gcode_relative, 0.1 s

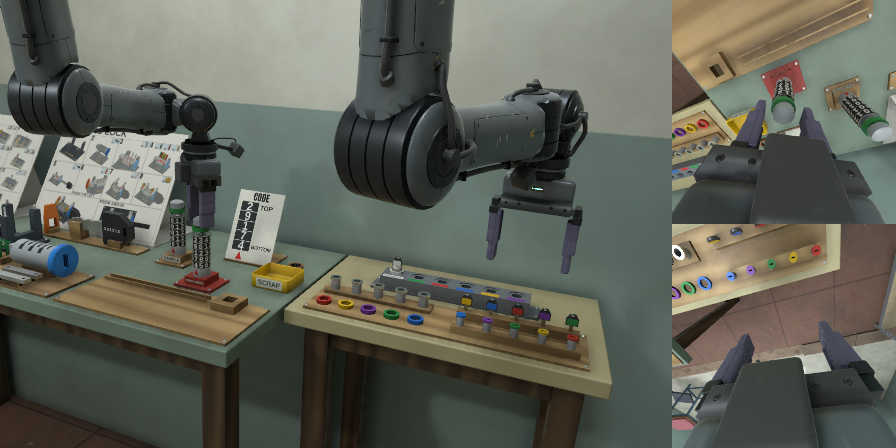R 394 -345 993, 0 0 -100, 0 -100 0, 94. L 419 286 945, 0 0 -100, 48 88 0, 50. Base. Camera -416 -399 1244, 87 40 -27, 43 -90 5

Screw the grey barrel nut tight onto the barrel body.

T2 G91 G1 X0.0 Y0.1 Z7.0 A0.0 B0.0 C0.0 S60.5
